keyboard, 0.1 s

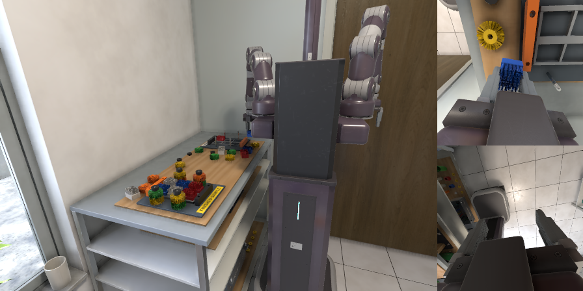R 738 303 1155, 0 100 0, 93 0 -38, 94. L 195 402 1476, 0 100 0, -83 0 55, 38. Base. Camera 494, -2 31 95, 100 5 0

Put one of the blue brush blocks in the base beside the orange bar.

L> a20 r1 w2 e2 x38
